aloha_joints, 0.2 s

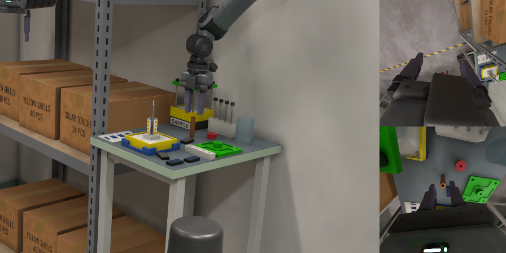R joints 21 44 -70 78 -42 -33 -41, 314 -301 873, 0 0 -100, -64 -77 0, 34. L joints -3 -9 18 107 -34 -103 15, 392 279 1072, 0 0 -100, 0 -100 0, 94. Torso joints 736. Base. Camera -1610 219 1339, 94 -25 -25, -24 -97 8
[-0.056, -0.153, 0.318, 1.861, -0.599, -1.798, 0.259, 1.00, 0.373, 0.772, -1.221, 1.358, -0.741, -0.583, -0.717, 0.36, 0.736, 0.000, 0.000, 0.000]

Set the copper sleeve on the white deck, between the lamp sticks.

[-0.056, -0.153, 0.317, 1.861, -0.599, -1.797, 0.259, 1.00, 0.370, 0.731, -1.238, 1.274, -0.694, -0.556, -0.763, 0.36, 0.736, 0.000, 0.000, 0.000]
